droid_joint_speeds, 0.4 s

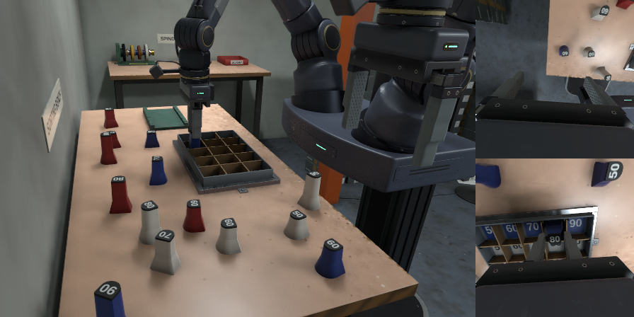R joints -17 42 -2 105 -28 42 38, 443 -97 69, 0 0 -100, 0 -100 0, 33. L joints -1 2 -25 107 -20 65 -17, 341 400 229, 0 0 -100, 0 -100 0, 110. Torso joints 436. Base. Camera 643 700 364, -34 -85 -41, -93 35 5

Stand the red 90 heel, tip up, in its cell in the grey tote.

[-0.03, -0.08, -0.01, -0.15, 0.12, 0.21, 0.10, 0.62, 0.00, 0.00, 0.00, 0.00, 0.00, 0.00, 0.00, 0.00, 0.000, 0.000, 0.000, 0.000]
